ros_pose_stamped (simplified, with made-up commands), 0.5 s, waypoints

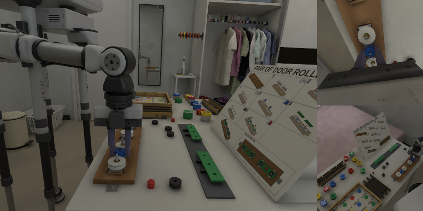R 601 -390 38, 0 1 -100, 96 28 0, 27. Base. Camera 792 -794 274, -22 94 -25, 97 23 4
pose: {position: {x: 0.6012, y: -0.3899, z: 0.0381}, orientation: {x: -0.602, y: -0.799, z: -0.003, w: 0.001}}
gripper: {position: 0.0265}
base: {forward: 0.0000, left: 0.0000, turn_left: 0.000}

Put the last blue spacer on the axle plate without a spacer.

pose: {position: {x: 0.6012, y: -0.3899, z: 0.0321}, orientation: {x: -0.605, y: -0.796, z: 0.002, w: -0.003}}
gripper: {position: 0.0375}
base: {forward: 0.0001, left: 0.0000, turn_left: 0.000}
